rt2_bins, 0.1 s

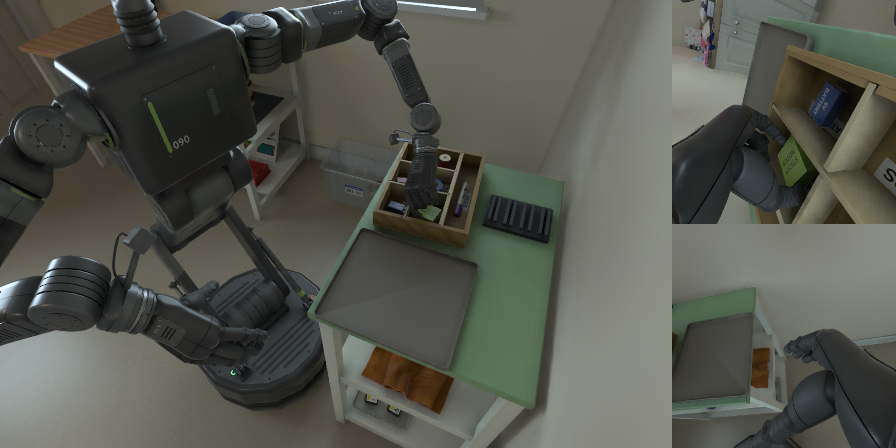R 395 -180 1030, -18 69 -70, 97 -1 -26, 96, tips 15 -12 123, 21 106 124, 4 106 125, -13 107 122, -28 104 102. L 411 364 842, 50 5 -86, -10 99 0, 35, tips 15 -12 124, 15 -80 125, 7 -44 64, -10 -42 57, -22 -42 52. Base. Camera 739 -277 1565, -48 46 -74, 73 68 -5

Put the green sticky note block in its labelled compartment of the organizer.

0 128 128 128 128 128 128 0 128 128 128 128 128 128 128 128 128 128 128 128 128 128 128 127 129 137 128 128 128 160 128 128 128 128 128 128 128 128 129 128 127 128 128 129 128 128 128 128
